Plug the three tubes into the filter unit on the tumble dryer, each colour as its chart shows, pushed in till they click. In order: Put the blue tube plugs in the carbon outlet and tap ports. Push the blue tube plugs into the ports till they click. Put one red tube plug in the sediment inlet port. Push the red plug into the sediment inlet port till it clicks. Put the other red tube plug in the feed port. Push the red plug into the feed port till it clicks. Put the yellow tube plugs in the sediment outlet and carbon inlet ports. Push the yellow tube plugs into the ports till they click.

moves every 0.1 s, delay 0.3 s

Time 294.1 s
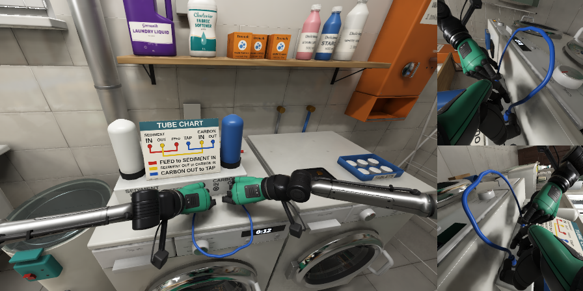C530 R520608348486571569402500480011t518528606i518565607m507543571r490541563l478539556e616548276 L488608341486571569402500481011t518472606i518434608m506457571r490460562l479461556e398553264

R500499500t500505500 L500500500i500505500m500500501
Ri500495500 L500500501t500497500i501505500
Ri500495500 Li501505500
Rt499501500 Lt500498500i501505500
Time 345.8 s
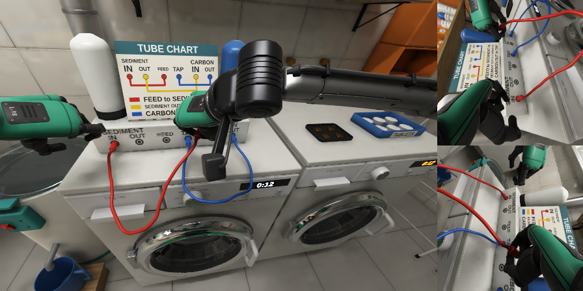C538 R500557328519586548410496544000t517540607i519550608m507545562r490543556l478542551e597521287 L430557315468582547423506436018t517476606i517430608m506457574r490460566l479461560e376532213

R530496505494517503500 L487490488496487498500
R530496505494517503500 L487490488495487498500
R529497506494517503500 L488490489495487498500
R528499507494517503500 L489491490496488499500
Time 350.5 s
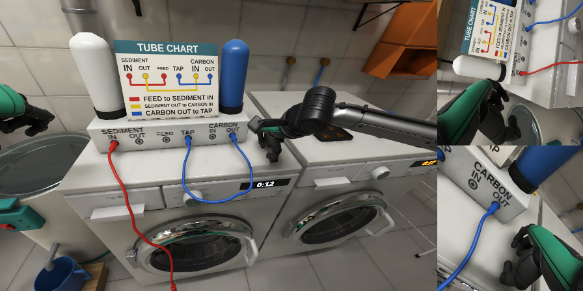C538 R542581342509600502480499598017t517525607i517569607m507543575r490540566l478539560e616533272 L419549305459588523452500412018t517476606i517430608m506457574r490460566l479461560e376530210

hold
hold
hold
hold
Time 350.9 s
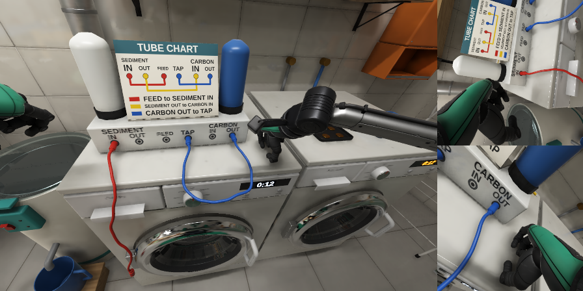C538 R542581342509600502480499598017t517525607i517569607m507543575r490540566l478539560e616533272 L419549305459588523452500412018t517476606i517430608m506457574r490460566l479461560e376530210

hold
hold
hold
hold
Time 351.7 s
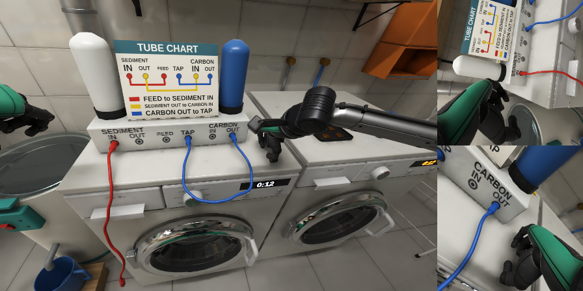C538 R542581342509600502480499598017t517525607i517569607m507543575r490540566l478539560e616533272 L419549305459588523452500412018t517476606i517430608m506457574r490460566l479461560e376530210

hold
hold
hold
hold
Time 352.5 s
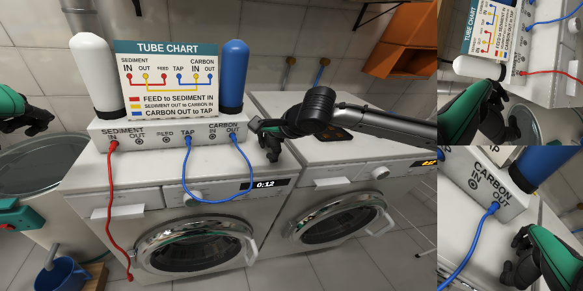C538 R542581342509600502480499598017t517525607i517569607m507543575r490540566l478539560e616533272 L419549305459588523452500412018t517476606i517430608m506457574r490460566l479461560e376530210

hold
hold
hold
hold
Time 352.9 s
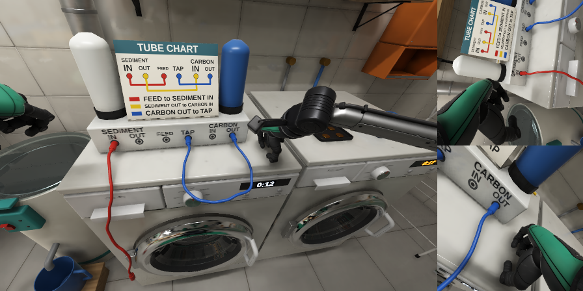C538 R542581342509600502480499598017t517525607i517569607m507543575r490540566l478539560e616533272 L419549305459588523452500412018t517476606i517430608m506457574r490460566l479461560e376530210

hold
hold
hold
hold
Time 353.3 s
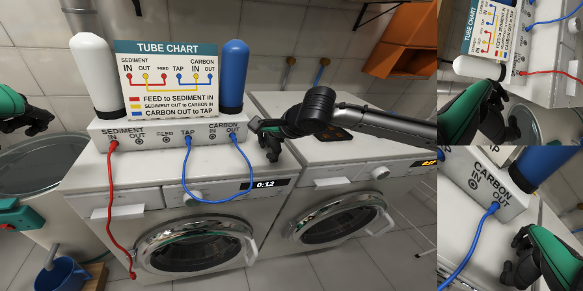C538 R542581342509600502480499598017t517525607i517569607m507543575r490540566l478539560e616533272 L419549305459588523452500412018t517476606i517430608m506457574r490460566l479461560e376530210

hold
hold
hold
hold
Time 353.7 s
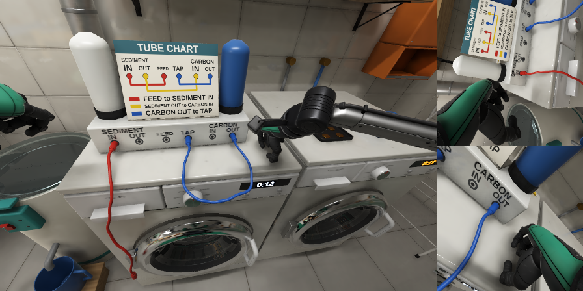C538 R542581342509600502480499598017t517525607i517569607m507543575r490540566l478539560e616533272 L419549305459588523452500412018t517476606i517430608m506457574r490460566l479461560e376530210

hold
hold
hold
hold
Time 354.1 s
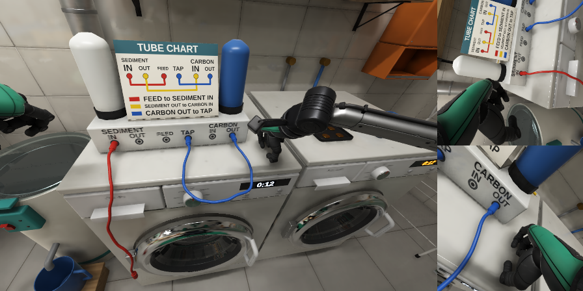C538 R542581342509600502480499598017t517525607i517569607m507543575r490540566l478539560e616533272 L419549305459588523452500412018t517476606i517430608m506457574r490460566l479461560e376530210

R500498499499500501500 L503501501499502500500
R500496499499499502500 L506503502499505499500
R501492498499499503500 L510505504499510499500
R501490496499498504500 L514508506499513499500
R501488496499498505500 L517509508499516499500
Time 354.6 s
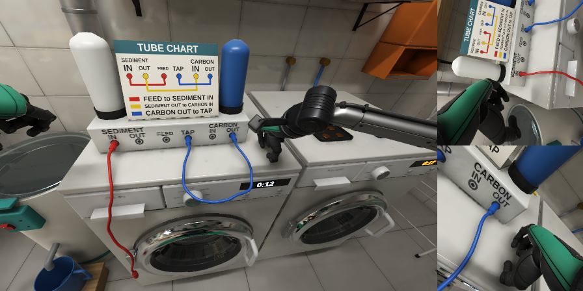C538 R542580342507600501480500598017t517525607i517569607m507543575r490540566l478539560e616533271 L421550306460589524448500415018t517476606i517430608m506457574r490460566l479461560e376530211

R501488496499498505500 L518510509498517499500e500497508
R501488496499498505500 L518510509498518499500
R501487496499498505500 L518510508499518498500
R501488496498498505500 L518512508499517498500
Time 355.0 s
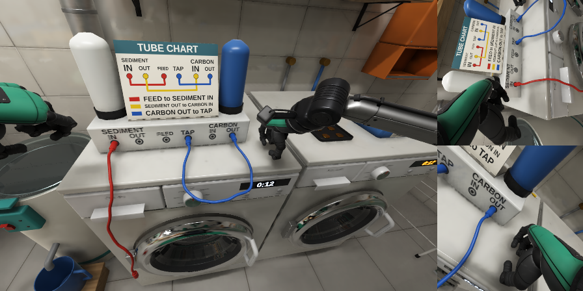C538 R542576340500600500477500597017t517525607i517569607m507543575r490540566l478539560e618533268 L428555310468590530429498429018t517476606i517430608m506457574r490460566l479461560e376531213

R501487496498498505500 L518511509499517498500
R502487496498498505500 L518511509498518499500
R501486495498498505500 L517511509498517499500
R501483491498497507500 L514513508498516498500
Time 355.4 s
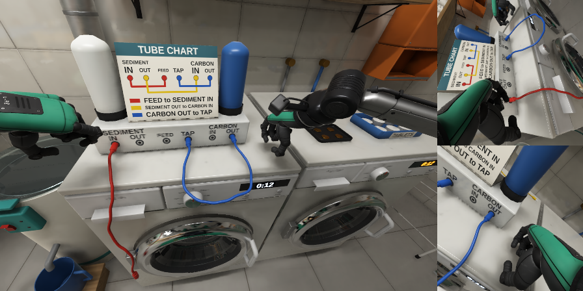C538 R542572339494600498475500597017t517525607i517569607m507543575r490540566l478539560e620533266 L435559313477591535415499447018t517476606i517430608m506457574r490460566l479461560e376531219

R500479486497496509500 L511515507499514498500
R500473480496495511500 L506518507499512499500e502503510
R500471477496495513500 L502520506499510499500e502502508
R500476480496495511500 L499520506500507499500
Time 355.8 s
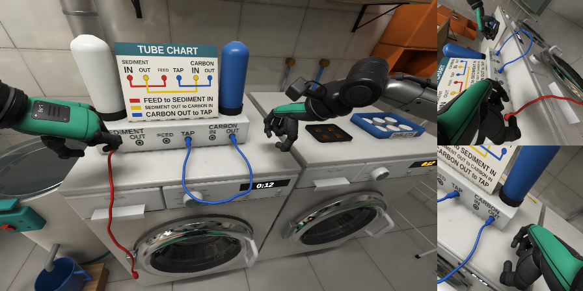C538 R542563334482598494470500595017t517525607i517569607m507543575r490540566l478539560e622533261 L442566317488592537405500470018t517476606i517430608m506457574r490460566l479461560e378532225

R499481486497496508500 L499520504500505500500
R499490492 L499520503
R500496497499500502500 L499517503500501500500
L499512502
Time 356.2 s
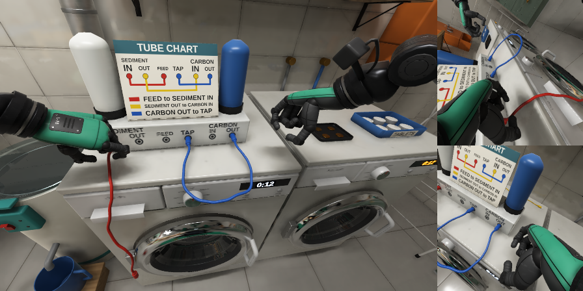C538 R541553326469594488464500593017t517525607i517569607m507543575r490540566l478539560e625533255 L442574319492593537402500480018t517476606i517430608m506457574r490460566l479461560e378533228

L500508501
hold
hold
hold
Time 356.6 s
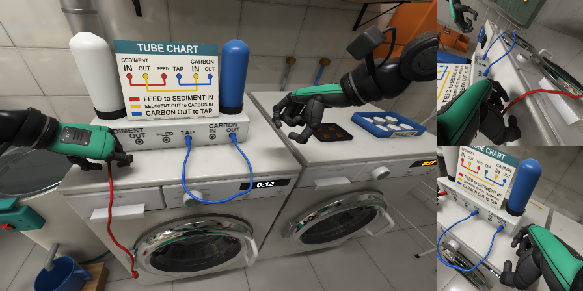C538 R541553326468594488464500593017t517525607i517569607m507543575r490540566l478539560e625533254 L442579320493593537402500480018t517476606i517430608m506457574r490460566l479461560e379535228

Lt501495500i501505500
hold
Lt500496500i500505500
Lt500498500i501505500
Li501505500
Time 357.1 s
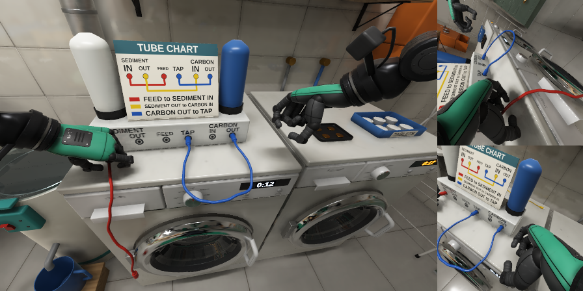C538 R541553326468594488464500593017t517525607i517569607m507543575r490540566l478539560e625533254 L442579320492593537402500480013t518473606i518434608m506457574r490460566l479461560e379535228

Lt500498500i501505500
Lt500497500i500505500
Lt500496500i500505500
Lt500496500i500505500
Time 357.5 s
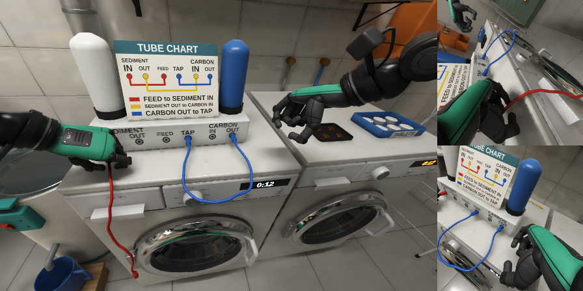C538 R541553326468594488464500593017t517525607i517569607m507543575r490540566l478539560e625533254 L442579320492593537402500480007t518470606i519440608m506457574r490460566l479461560e379535228

Lt500496500i501505500
Lt500497500i501505499
Lt500497500i501504499
Lt500497500i500505499
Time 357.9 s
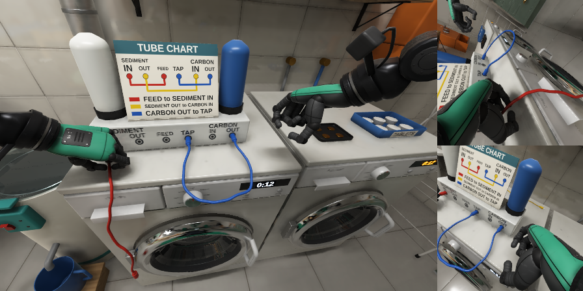C538 R541553326468594488464500593017t517525607i517569607m507543575r490540566l478539560e625533254 L442579320492593537402500480000t518466606i519445608m506457574r490460566l479461560e379535228

Lt500497500
Lt500496500i501504499
Lt500495499
Lt500499499i500501499
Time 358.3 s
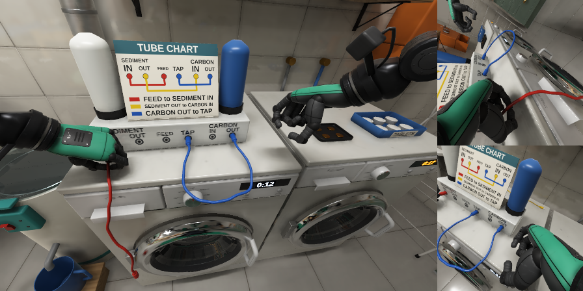C538 R541553326468594488464500593017t517525607i517569607m507543575r490540566l478539560e625533254 L442579320492593537402500480000t518463607i519449608m506457574r490460566l479461560e379535228

Lt500496497i500504497m500500499r500500499l500500499
Lt501494496i501506496m500500497r500500497l500500497
L500499499t501493496i502507496
L501498497i501507496m500500497r500500497l501500497
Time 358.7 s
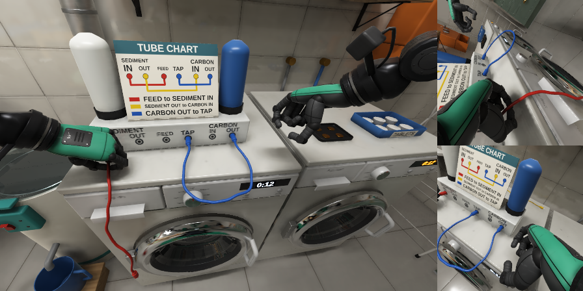C538 R541553326468594488464500593017t517525607i517569607m507543575r490540566l478539560e625533254 L442579320492593537402500480000t518462606i519449608m506457573r490460565l479461559e379535228

L502497494499499500500i499505497m500500497r500500497l501499497
L503496491498498500500m500500497
R500499499 L503493488498498499500t501495498i499505497m500500497r500500497l500500498
L504491486498497499500m500500497r500500497l500500498
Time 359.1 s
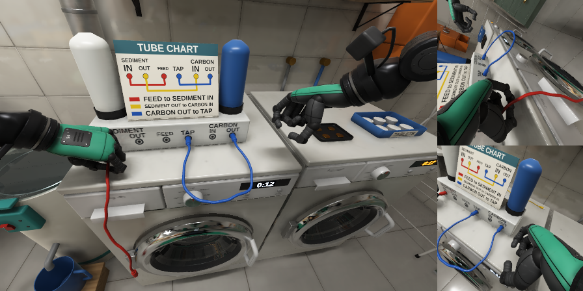C538 R541553326468594488464500593017t517525607i517569607m507543575r490540566l478539560e625533254 L442578318492593536402500479000t517460605i521451607m506457569r490460561l479460555e378535228

L505488484498496499500m500500497l500500498
L507486483497494499500t502494498m500500497r500499498l500499498
L508482481496493499500m500500497
L509479480496491498500m500499498r500499499l500499499
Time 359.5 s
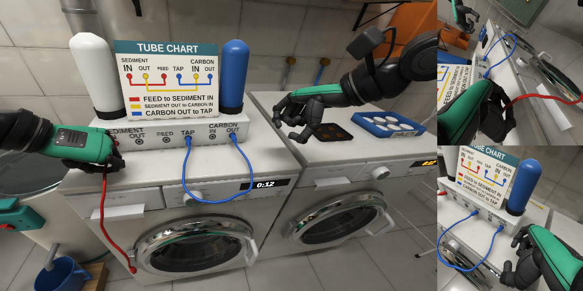C538 R541553326468594488464500593017t517525607i517569607m507543575r490540566l478539560e625533254 L444575313492594533403500475000t517460605i519451608m506456566r490460558l479460553e378534224

L509476481495490498500r499499499l500499499
L510475483495488497500m500499499
L511473486495487497500t502494497r499499499l500499499e501489500
L511471490495486497500r500499499e501486502
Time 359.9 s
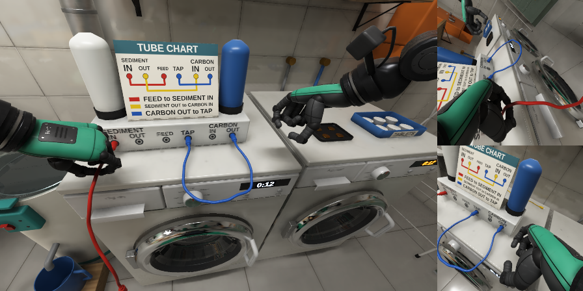C538 R541553326468594488464500593017t517525607i517569607m507543575r490540566l478539560e625533254 L447567306490596526407501463000t516460606i519451608m506456563r490459557l478459552e377532221

L513470493495485496500i502507495r500498499
L514470495495484496500
L514471499494484496500
L513472503495484496500
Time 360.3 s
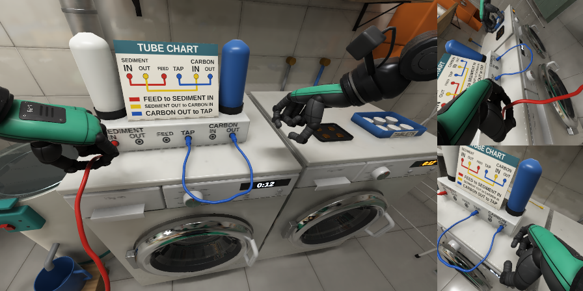C538 R541553326468594488464500593017t517525607i517569607m507543575r490540566l478539560e625533254 L451556301490598517417502445000t516460606i519450608m506455563r490457556l478458551e378527222

L514474506495484495500
L514476509496483495500
L514477512496483494500
L513479515496483494500e512483517
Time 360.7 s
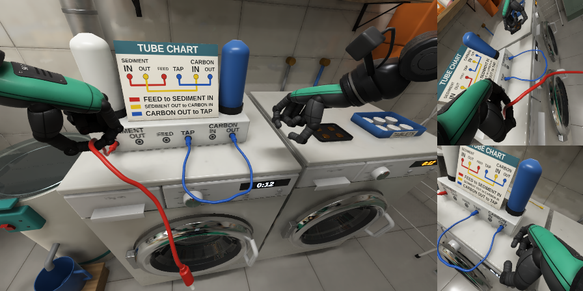C538 R541553326468594488464500593017t517525607i517569607m507543575r490540566l478539560e625533254 L457545301494600507432501427000t516460606i519451608m506455563r490457556l478458551e381521229

L513482517496484494500e513482516
L512484518497484494500
L512485518498485494500
L511487517498486494500
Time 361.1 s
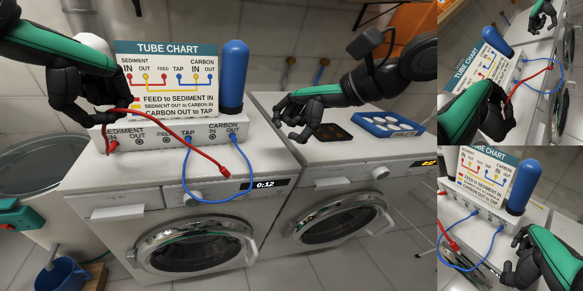C538 R541553326468594488464500593017t517525607i517569607m507543575r490540566l478539560e625533254 L463537307501600500452501412000t516460606i519450608m506455563r490457556l478458551e386514236

L509488516498488494500
L508491515499489495500
L507493512499491496500
L505494510499493497500
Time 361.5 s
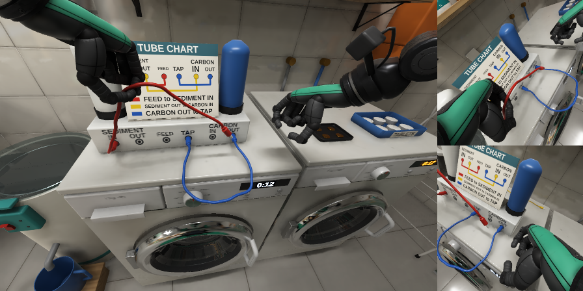C538 R541553326468594488464500593017t517525607i517569607m507543575r490540566l478539560e625533254 L468531315512599497473500404000t516460606i519450608m506455563r490457556l478458551e391510242

L504495508500494497500
L503497506500496498500
L502498504500497499500
hold
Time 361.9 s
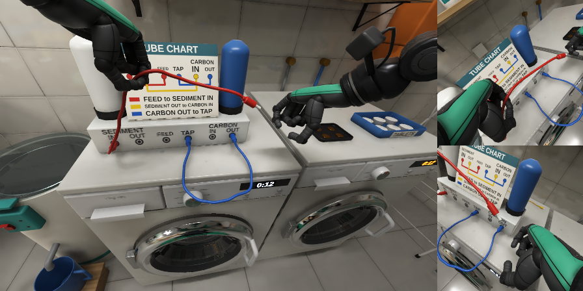C538 R541553326468594488464500593017t517525607i517569607m507543575r490540566l478539560e625533254 L470529319516599497483500402000t516460606i519450608m506455563r490457556l478458551e394508245

hold
hold
hold
hold
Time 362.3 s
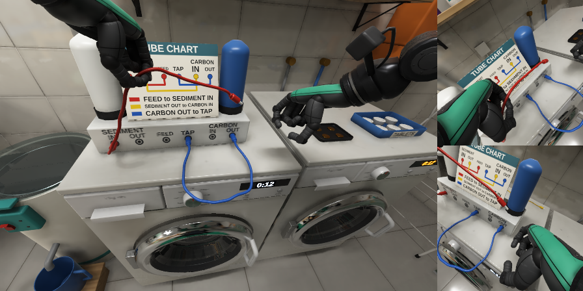C538 R541553326468594488464500593017t517525607i517569607m507543575r490540566l478539560e625533254 L471529320517599498485500401000t516460606i519450608m506455563r490457556l478458551e395508246

hold
hold
hold
hold
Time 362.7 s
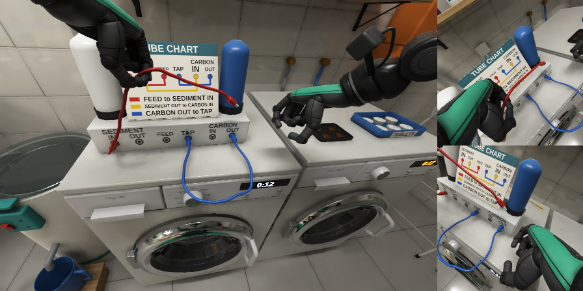C538 R541553326468594488464500593017t517525607i517569607m507543575r490540566l478539560e625533254 L471529320517599498485500401000t516460606i519450608m506455563r490457556l478458551e395508246

hold
hold
hold
hold
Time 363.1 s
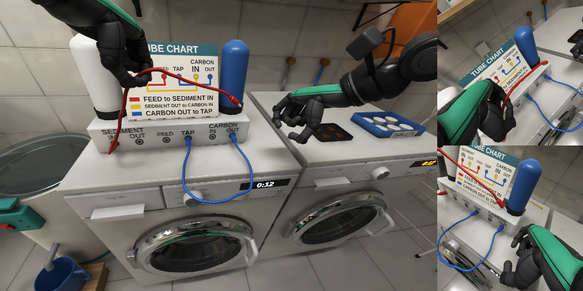C538 R541553326468594488464500593017t517525607i517569607m507543575r490540566l478539560e625533254 L471529320517599498485500401000t516460606i519450608m506455563r490457556l478458551e395508246

hold
hold
hold
hold
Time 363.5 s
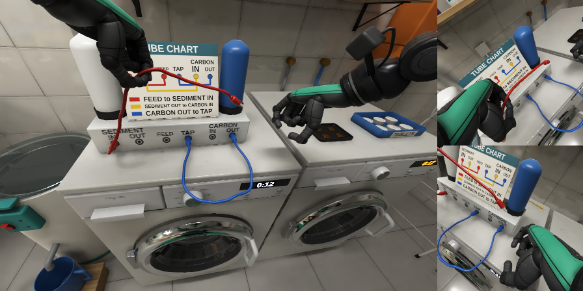C538 R541553326468594488464500593017t517525607i517569607m507543575r490540566l478539560e625533254 L471529320517599498485500401000t516460606i519450608m506455563r490457556l478458551e395508246

hold
hold
hold
hold
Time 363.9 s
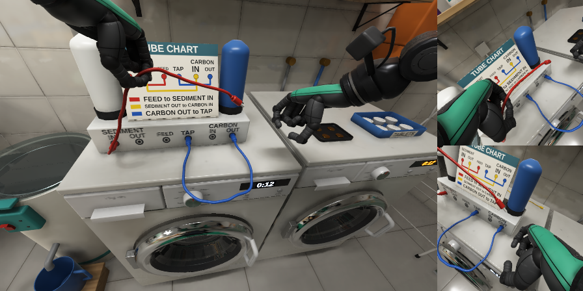C538 R541553326468594488464500593017t517525607i517569607m507543575r490540566l478539560e625533254 L471529320517599498485500401000t516460606i519450608m506455563r490457556l478458551e395508246

hold
hold
hold
hold
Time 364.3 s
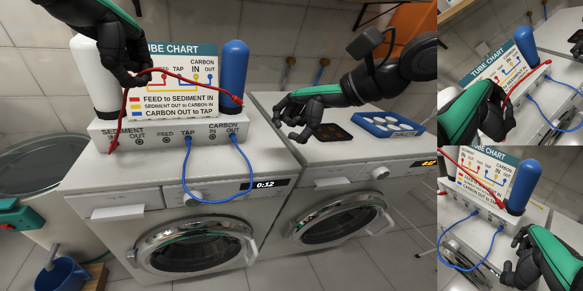C538 R541553326468594488464500593017t517525607i517569607m507543575r490540566l478539560e625533254 L471529320517599498485500401000t516460606i519450608m506455563r490457556l478458551e395508246

hold
hold
hold
hold
hold
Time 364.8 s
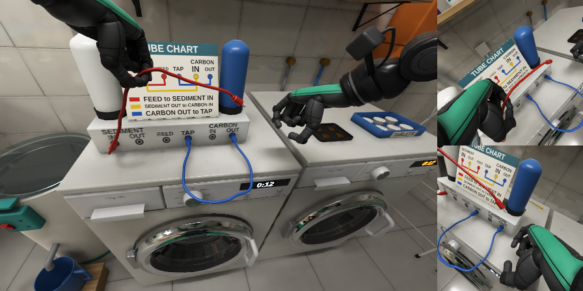C538 R541553326468594488464500593017t517525607i517569607m507543575r490540566l478539560e625533254 L471529320517599498485500401000t516460606i519450608m506455563r490457556l478458551e395508246

hold
hold
hold
hold
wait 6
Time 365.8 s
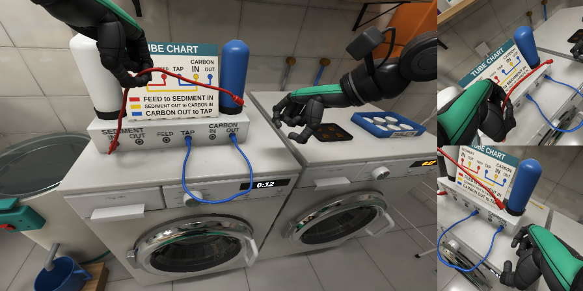C538 R541553326468594488464500593017t517525607i517569607m507543575r490540566l478539560e625533254 L471529320517599498485500401000t516460606i519450608m506455563r490457556l478458551e395508246

hold
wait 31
R498495502502501499500
R494489504504503497500
R489482507507506494500
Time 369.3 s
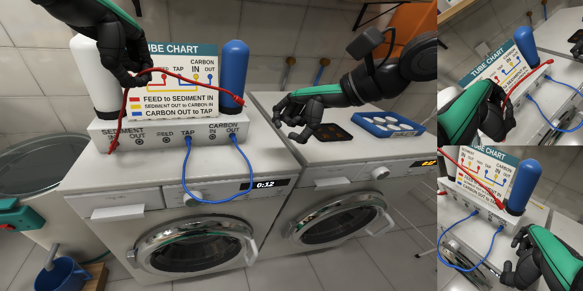C538 R541553326468594488464500593017t517525607i517569607m507543575r490540566l478539560e625533254 L471529320517599498485500401000t516460606i519450608m506455563r490457556l478458551e395508246

R485476510510508492500e489486522
R483471512511509490500e484480526 Le500499499
R482470512512510490500
R482473513511510490500
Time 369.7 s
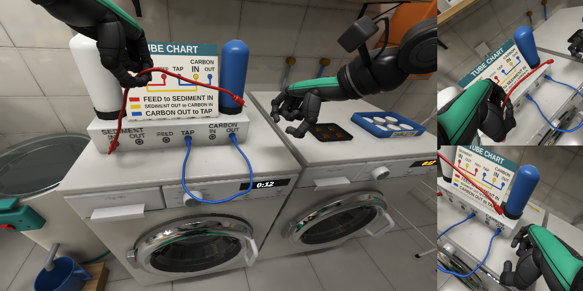C538 R537547329475597499471494596017t517525607i517569607m507543575r490540566l478539560e622530260 L471530321517599498485500401000t516460606i519450608m506455563r490457556l478458551e394508246

R481476513510509491500
R481488512507506493500
R480498511505503496500 L500499499
R480507510
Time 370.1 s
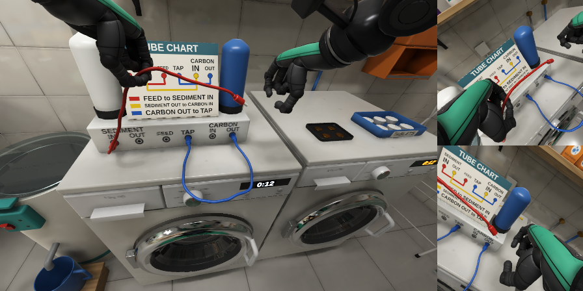C538 R530535335490598516483482597017t517525607i517569607m507543575r490540566l478539560e613521271 L471529320517599498485500401000t516460606i519450608m506455563r490457556l478458551e395507246

R482510509
R486509506
R490507503
R495503502
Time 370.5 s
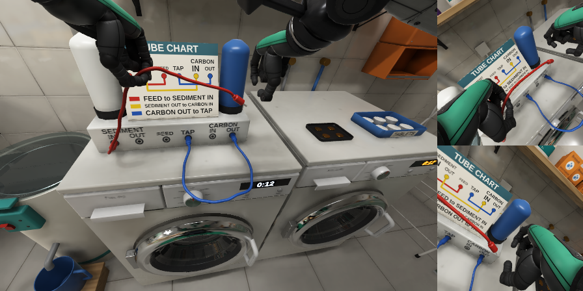C538 R523536340494598520485479597017t517525607i517569607m507543575r490540566l478539560e606518278 L471529320517599498485500401000t516460606i519450608m506455563r490457556l478458551e395507246

hold
hold
hold
hold
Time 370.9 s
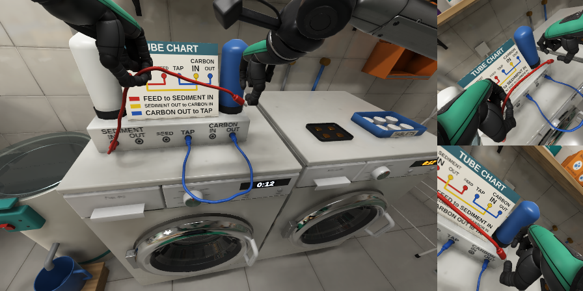C538 R519538341494598520485479597017t517525607i517569607m507543575r490540566l478539560e604518280 L471529320517599498485500401000t516460606i519450608m506455563r490457556l478458551e395507246

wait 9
R499501499500501500500
R498503500
R496506500
R494508500e496497502
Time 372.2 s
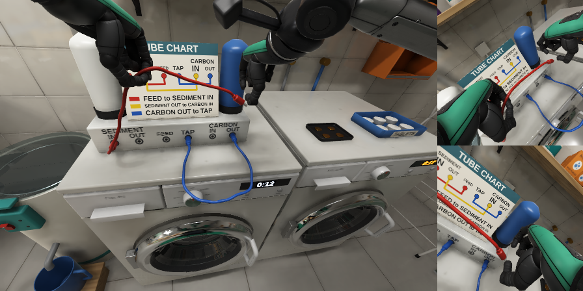C538 R519538341494598520485479597017t517525607i517569607m507543575r490540566l478539560e604518280 L471529320517599498485500401000t516460606i519450608m506455563r490457556l478458551e395507246

R493508500
R494506500501500500500
R496506500
R498503501
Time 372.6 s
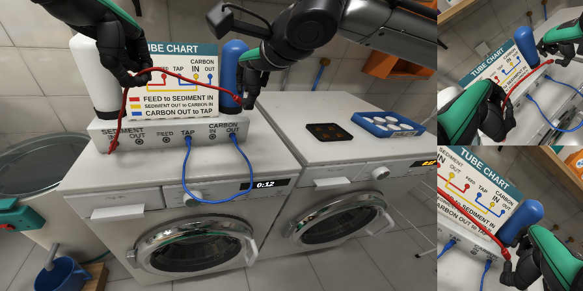C538 R517542342494598521485479597017t517525607i517569607m507543575r490540566l478539560e603518282 L471529320517599498485500401000t516460606i519450608m506455563r490457556l478458551e395508246

R499501500
hold
hold
hold
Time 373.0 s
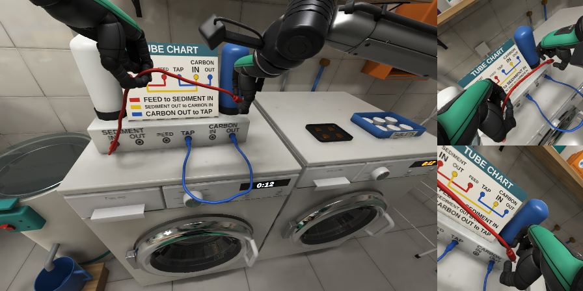C538 R516543342494598521486478597017t517525607i517569607m507543575r490540566l478539560e602519282 L471529320517599498485500401000t516460606i519450608m506455563r490457556l478458551e394508246

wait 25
R500499499
R500498499t500502500i500498500
Rt501505500i501495500
R500499499
Ri500495500
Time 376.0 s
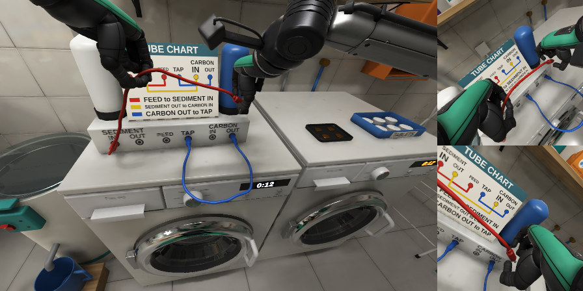C538 R516543342494598521486478597016t517525607i517569607m507543575r490540566l478539560e602518282 L471529320517599498485500401000t516460606i519450608m506455563r490457556l478458551e395508246

Ri500495500
Rt500501500
Rt500502500i501495500
Rt500503500i501495500
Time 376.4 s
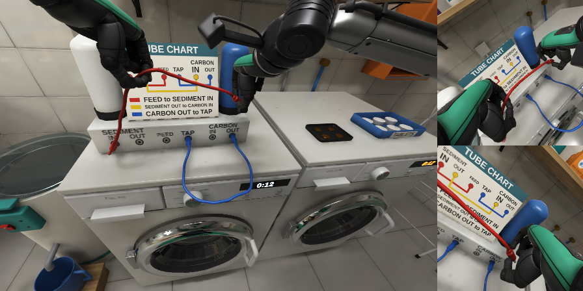C538 R516543342494598521486478597008t518530607i518562608m507543575r490540566l478539560e602518282 L471529320517599498485500401000t516460606i519450608m506455563r490457556l478458551e395508246

Rt500504500i501495500
Rt500500499i500499499
Rt500503497i500497497m500500498r500500499l501500498
Rt501506496i501494496m500500497r500500497
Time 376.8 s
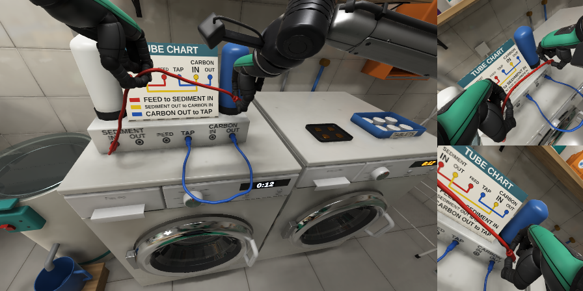C538 R516543342494598521486478597004t518532607i519558609m507543575r490540566l478539560e602518282 L471529320517599498485500401000t516460606i519450608m506455563r490457556l478458551e395508246

Rt501507497m500500497l501500497
Rt500507498i501492497m500500497r500500497
Rm500500497r500500497l501500497
Rm500500497
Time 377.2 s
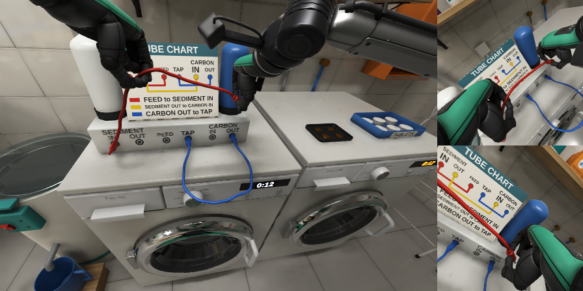C538 R516543342494598521486478597003t518533606i519558607m507544572r490540563l479539557e602518282 L471529320517599498485500401000t516460606i519450608m506455563r490457556l478458551e395508246

Rm500500497r500500497l500500498
Ri502492495m500500497r500501497l500500498
hold
Rm500500497r500501498l500501498
hold
